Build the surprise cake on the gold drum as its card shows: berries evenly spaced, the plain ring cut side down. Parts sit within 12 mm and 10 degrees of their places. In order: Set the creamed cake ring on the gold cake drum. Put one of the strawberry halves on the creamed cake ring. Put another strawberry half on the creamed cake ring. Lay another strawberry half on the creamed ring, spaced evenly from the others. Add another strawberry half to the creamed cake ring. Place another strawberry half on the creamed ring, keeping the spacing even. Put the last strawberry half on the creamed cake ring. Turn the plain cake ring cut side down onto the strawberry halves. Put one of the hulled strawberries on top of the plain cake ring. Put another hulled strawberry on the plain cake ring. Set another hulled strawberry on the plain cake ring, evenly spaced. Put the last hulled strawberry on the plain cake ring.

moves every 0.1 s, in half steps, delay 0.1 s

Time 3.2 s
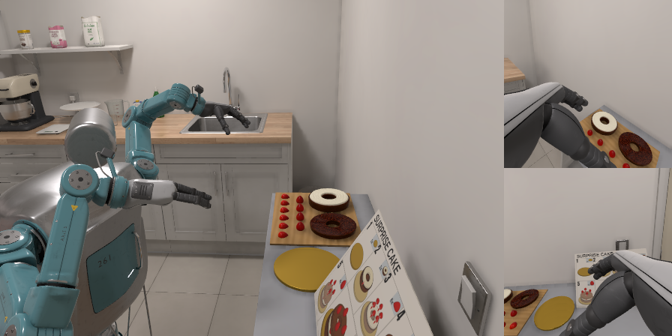C521 R459594445543562566590480460096t515488623i521606624m504606625e405623374 L485589575564564459446501416096t515512623i521394624m504394625e388589614

hold
R500496500 L500496500
R497488501e499490504 L497488501e501490503
R497476501e494480504 L497478501e500480506
R497466501e490472505 L497468501e499468508
R497460501e489464507 L497460501e502458507
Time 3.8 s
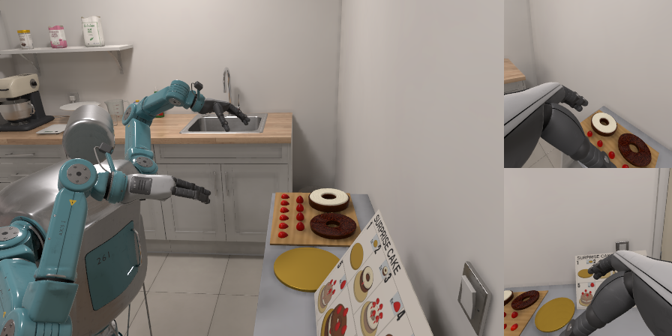C521 R458589446543562566590480460096t515488623i521606624m504606625e404619375 L484584575564564459446501416096t515512623i521394624m504394625e388585615

R498452499e491458509 L498450499e502452507
R500446500e492454510 L500446500e504450506
R500452500e491458508 L500452500e503454505
R500462500e490464505 L500462500e500460506
R500466500e490468505 L500466500499500497500e500462506
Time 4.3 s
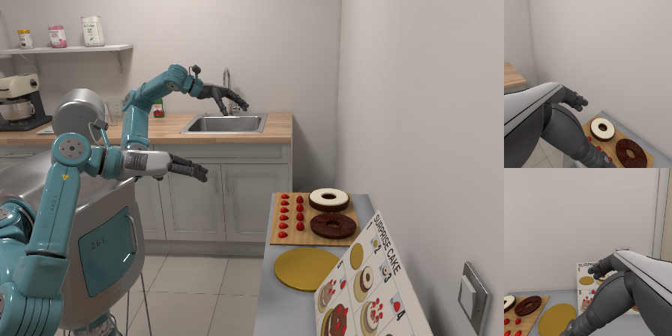C521 R458578446543562566590480461096t515488623i521606624m504606625e402610377 L484572575564565459446501416096t515512623i521394624m504394625e389575616

R500462500e489466507 L500462500e502460507
R500458500499500497500e489462507 L500458500500500500500e504454506
R500460500e488462504 L500458500e504454506
R500460500500500500500e490460505 L500458500e503454505
R500456500e492458506 L500458500e503454505
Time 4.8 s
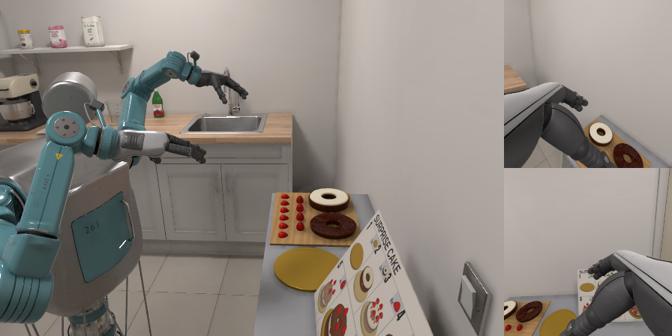C521 R458567446543562566590479461096t515488623i521606624m504606625e400600379 L484562575565564459446501416096t515512623i521394624m504394625e389563618

R502454501e494458506 L500456500e505454504
R502460501e492462506 L503460499e505456504
R501460498e492462506 L503460499e505456504
R501460498e492460506 L500458500e503456505
R500456500e494458506 L500456500e505456504
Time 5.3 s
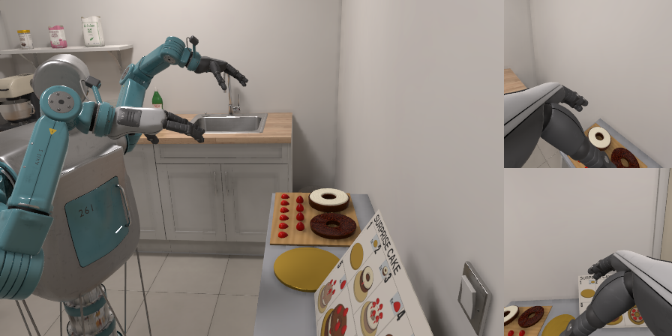C521 R458556445543562566590480461096t515488623i521606624m504606625e397589380 L484550575565564459446501416096t515512623i521394624m504394625e390551619

R500460500e496460507 L500458500e505456504
R502458501e496460507 L502458501e505456504
R502458501e496458507 L503458499e507456504
R501456498e496458505 L503456499e507456504
R501460498e496462505 L500460500e507460504
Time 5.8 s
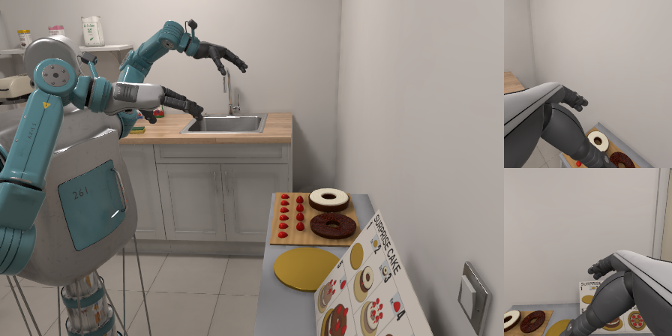C521 R458545446543562566590480461096t515488623i521606624m504606625e396579382 L485539575565564459446501416096t515512623i521394624m504394625e392540620

R503466499e494466504 L500466500e506464506
R502478501e494476504 L501478498e508474507
R500490500 L503490499e509488503
R500498500501500503500 Le506500500
hold
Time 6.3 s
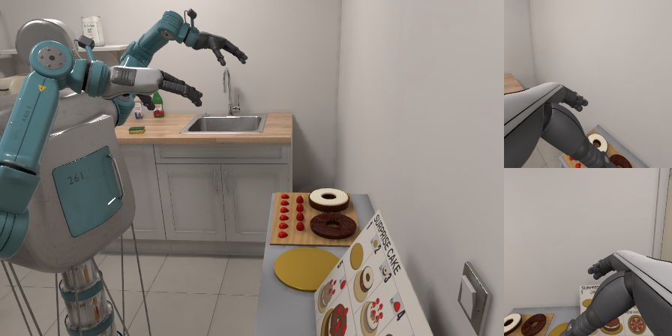C521 R459539445543562566590480460096t515488623i521606624m504606625e395572383 L485533575565564459446501416096t515512623i521394624m504394625e394532622

R500496500500500500500
hold
R500498500
E498500
E482497
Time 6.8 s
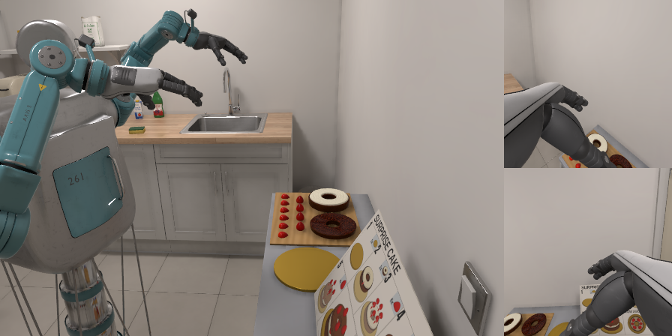C521 R459538445543562566590480460096t515488623i521606624m504606625e395571383 L485533575565564459446501416096t515512623i521394624m504394625e394532622

E452491
E418484
E393480
E383478
E393480
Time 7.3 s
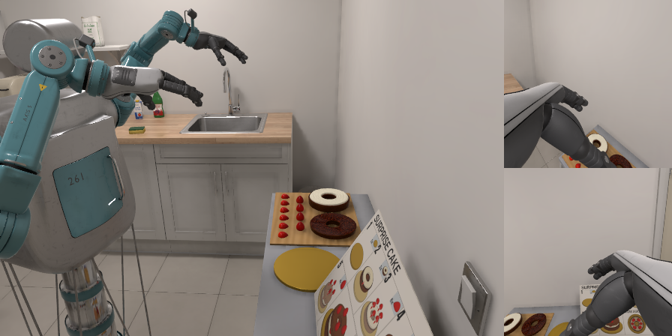C521 R459538445543562566590480460096t515488623i521606624m504606625e395571383 L485533575565564459446501416096t515512623i521394624m504394625e394532622

L500498500500500502500 E419485
hold
L500500500
hold
hold
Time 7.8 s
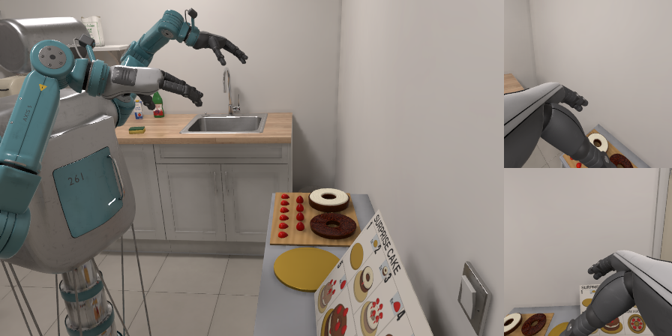C521 R459538445543562566590480460096t515488623i521606624m504606625e395571383 L485533575564565459446500416096t515512623i521394624m504394625e394532622

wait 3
B502500501
B509501506
B521504513
B533506520
B543508526
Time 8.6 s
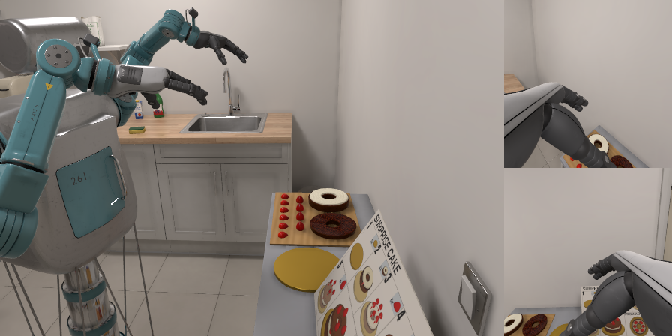C521 R465538447541562567591480463096t515488623i521606624m504606625e407571382 L488532577566564460448501415096t515512623i521394624m504394625e398532621

B551510532
B557511535
B561511537
B561511538
B559511537
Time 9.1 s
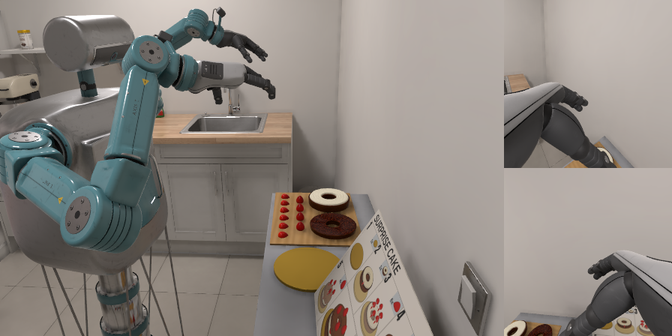C521 R499538455533562571594480474096t515488623i521606624m504606625e444571384 L506532587570564468458500409096t515512623i521394624m504394625e409532620

B554511534
B547510529
B539507524
B528505518
B516503510
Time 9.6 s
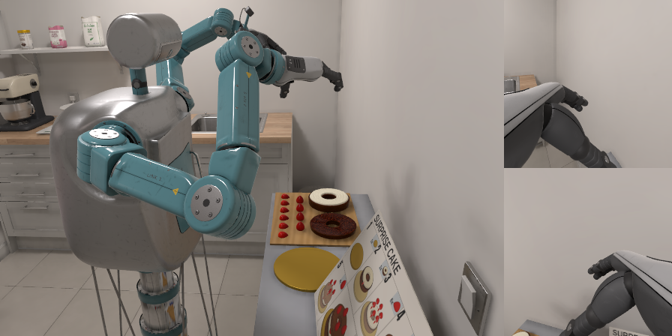C521 R533538468524562575597481486096t515488623i521606624m504606625e487571390 L524533600573565477470500405096t515512623i521394624m504394625e423532620

hold
hold
hold
hold
hold
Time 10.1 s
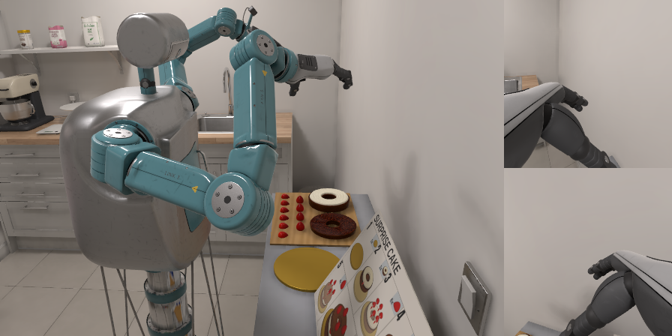C521 R536538470523562575597480487096t515488623i521606624m504606625e493571392 L525532601573564478471500404096t515512623i521394624m504394625e425532621

hold
hold
hold
E512509
E537527
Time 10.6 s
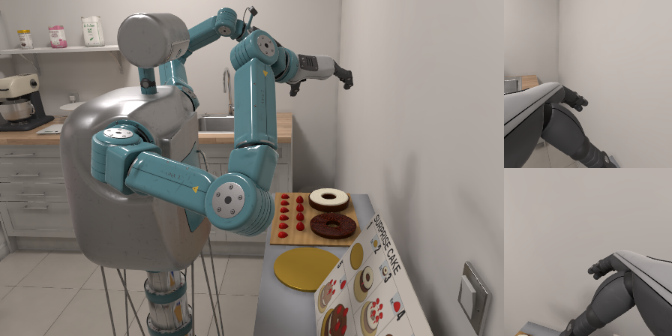C521 R537538470522562575597480487096t515488623i521606624m504606625e493571392 L525532601573565478471500404096t515512623i521394624m504394625e425532621

E563546
E575555
E563547
hold
hold
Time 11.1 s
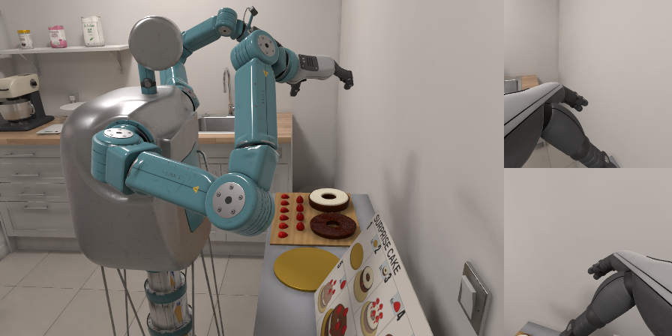C521 R537538470522562575597480487096t515488623i521606624m504606625e493571392 L525532601573565478471500404096t515512623i521394624m504394625e425532621

hold
hold
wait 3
L502502500
L514508501502504500500
L537520501506510501500
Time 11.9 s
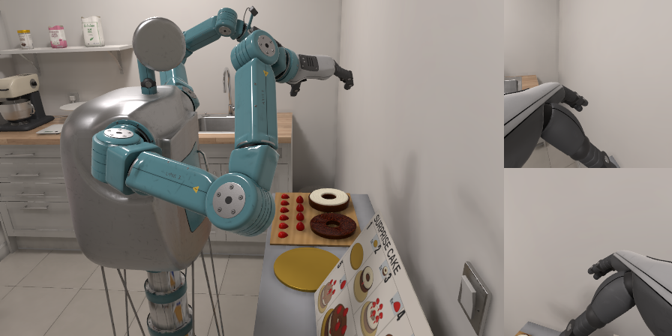C521 R537538470522562575597480487096t515488623i521606624m504606625e493571392 L526533601573565478471501404096t515512623i521394624m504394625e426532621

L565538504511518505500e539504510
L588562503517526506500e552510513
L602590505523532508500e564522516
L606620504527538509500e572538518
L602652503529542509500e574554518
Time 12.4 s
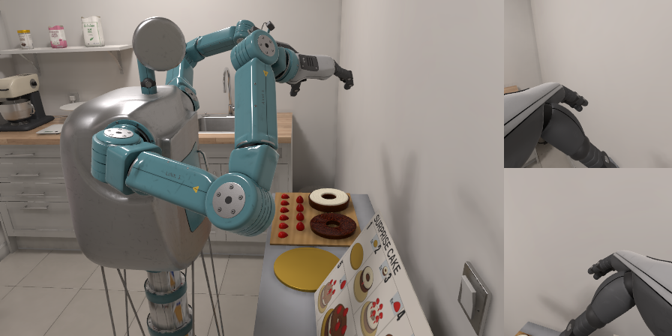C521 R537538470523562575597480487096t515488623i521606624m504606625e493571392 L546549602564572473451511414096t515512623i521394624m504394625e441537625

L587680499530546512500e566562516
L564700493532548512500e559570512
L533710490532550512500e545576509
L504710484530550513500e532572506
L480694481526546513500
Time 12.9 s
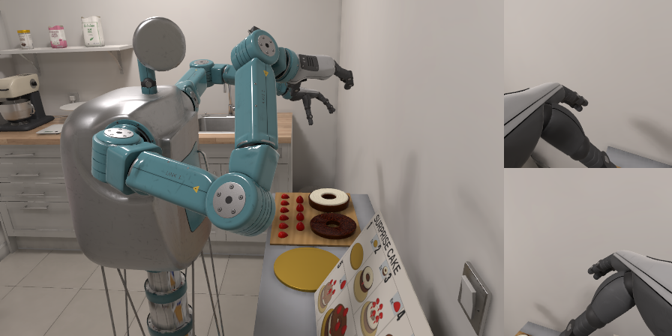C521 R537538470522562575597480487096t515488623i521606624m504606625e493571392 L562594601544585472421523443096t515512623i521394624m504394625e453551628

L466666481520540511500
L463628483514532510500
L468586488509522506500
L481544493505510503500
hold
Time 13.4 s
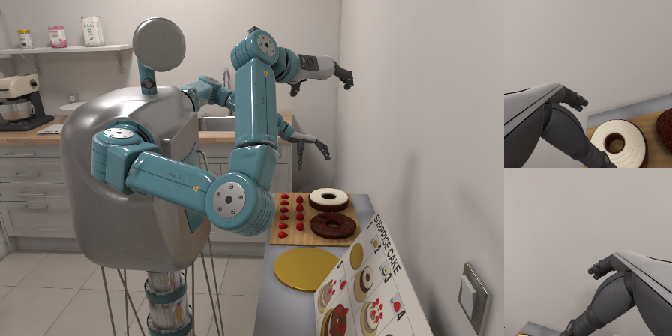C521 R537538470522562575597480487096t515488623i521606624m504606625e493571392 L554634597527593475405521478096t515512623i521394624m504394625e456566628

hold
hold
hold
L502520499t500498501i500502501m500502500
L503544497t500493501i500507501m500508500
L505568495t500489501i500511501m500512500
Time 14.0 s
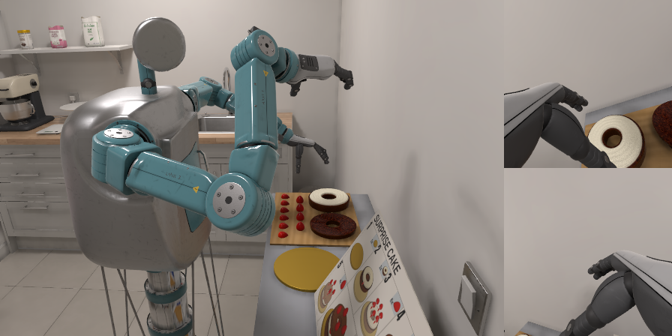C521 R537538470522562575597480487096t515488623i521606624m504606625e493571392 L553636597526593476405521478096t515512623i521395624m504394625e456568628

L508578494t500488500i500513500m500512500
L506570493500502500500t500489500i500511500m500512500e500574484
L503552495t500491501i500505501m500503500
L502528499t500497500i500501500m500501500
Lt500496500i500502500m500501500
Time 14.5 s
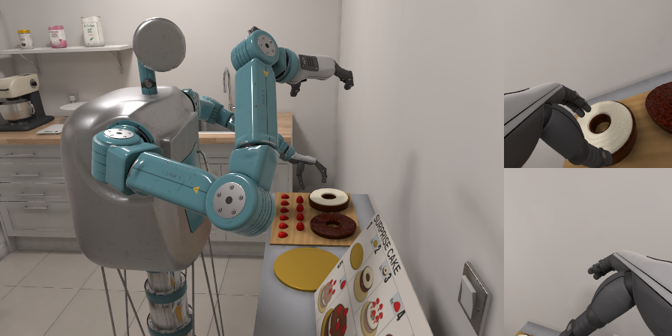C521 R537538470522562575597480487096t515488623i521606624m504606625e493571392 L555654595526593475404520479069t515495624i521411626m504410625e456585624

L500500500t500485499i500510499m500507499
Lt499500500i500500499m500502500
Lt500504500i500498500m500501500
L500510498
L501530496
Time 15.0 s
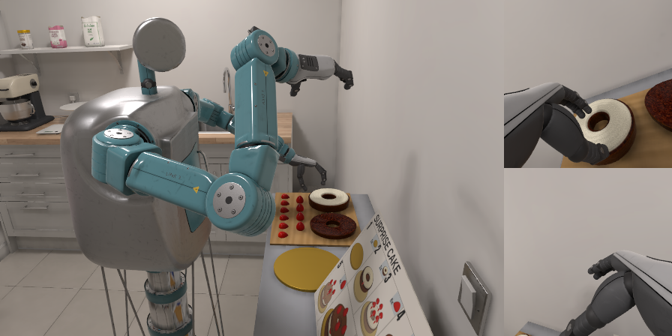C521 R537538470522562575597480487096t515488623i521606624m504606625e493571392 L555655595526593475405521479061t515490625i521414625m504413625e456586624

L502548492
L504558491
L506554493
L503540495
L501526496
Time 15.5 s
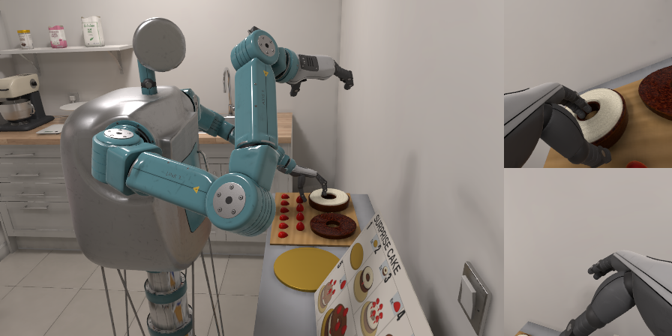C521 R537538470522562575597480487096t515488623i521606624m504606625e493571392 L556666593526593475405521479066t515494625i521413626m504412625e457596620

L500512498
hold
hold
Lt500498500i500502500
Lt500495500i500499500m499500500
hold
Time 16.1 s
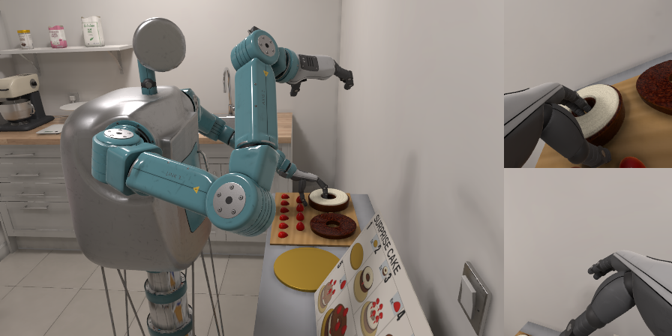C521 R537538470522562575597480487096t515488623i521606624m504606625e493571392 L556670593526593475405521479065t515493625i521413626m504412625e457599618

Lt500496500i500499500
Lt500496500
Lt500496500
hold
Lt500497500
Lt500497500
hold
Lt499497500
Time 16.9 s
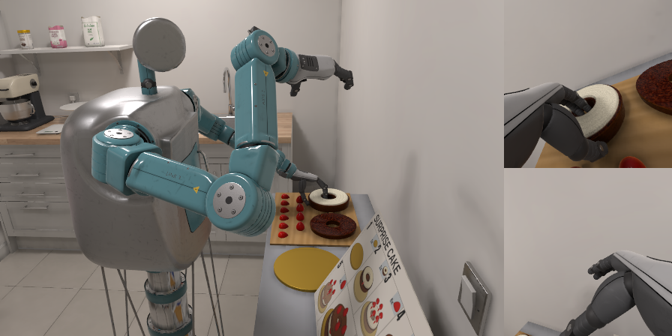C521 R537538470522562575597480487096t515488623i521606624m504606625e493571392 L556669593526593475404521479057t516484625i521412626m504411625e457599618

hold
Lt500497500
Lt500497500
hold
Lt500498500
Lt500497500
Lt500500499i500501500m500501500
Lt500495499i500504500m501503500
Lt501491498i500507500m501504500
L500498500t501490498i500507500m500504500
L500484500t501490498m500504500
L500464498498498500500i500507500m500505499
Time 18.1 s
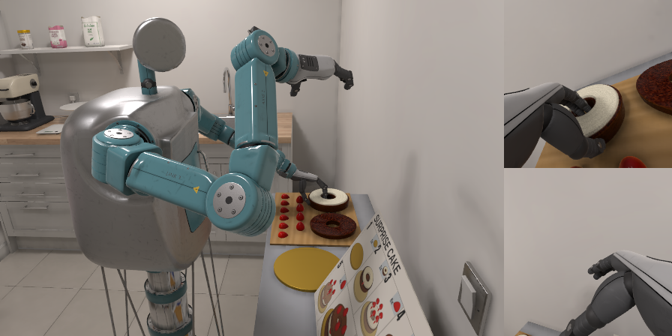C521 R537538470522562575597480487096t515488623i521606624m504606625e493571392 L556670593526593475404521479050t515478624i521414626m504413625e457599618

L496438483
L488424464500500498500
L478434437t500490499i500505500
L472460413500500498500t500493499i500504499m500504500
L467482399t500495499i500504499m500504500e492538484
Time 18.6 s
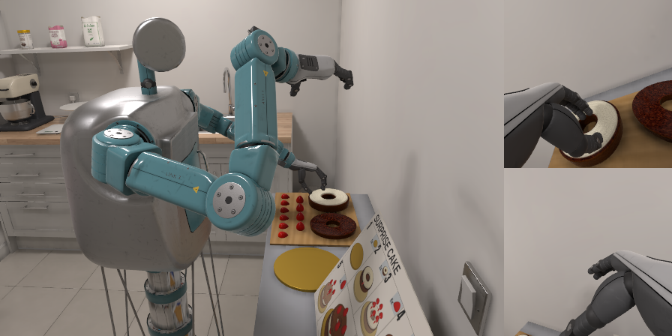C521 R537538470522562575597480487096t515488623i521606624m504606625e493571392 L553655585526593475405521478036t516470622i521420626m504417624e455593622

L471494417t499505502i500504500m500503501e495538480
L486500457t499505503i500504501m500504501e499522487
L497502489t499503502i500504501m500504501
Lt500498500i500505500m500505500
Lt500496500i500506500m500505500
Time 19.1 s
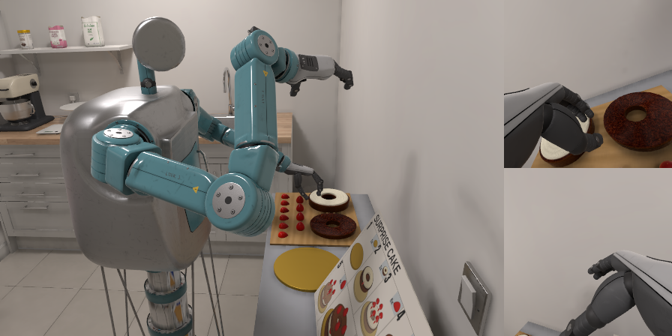C521 R537538470522562575597480487096t515488623i521606624m504606625e493571392 L548653569527593476405522478031t515471625i521426626m505423625e454600618

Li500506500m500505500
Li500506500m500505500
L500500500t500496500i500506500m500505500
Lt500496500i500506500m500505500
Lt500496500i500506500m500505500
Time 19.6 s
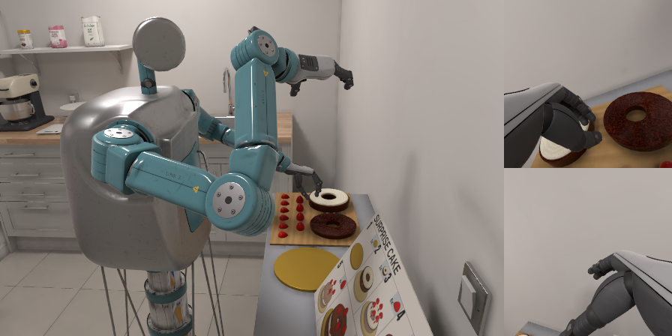C521 R537538470522562575597480487096t515488623i521606624m504606625e493571392 L548653569527593475405522478016t515466625i521436626m505432625e454600618

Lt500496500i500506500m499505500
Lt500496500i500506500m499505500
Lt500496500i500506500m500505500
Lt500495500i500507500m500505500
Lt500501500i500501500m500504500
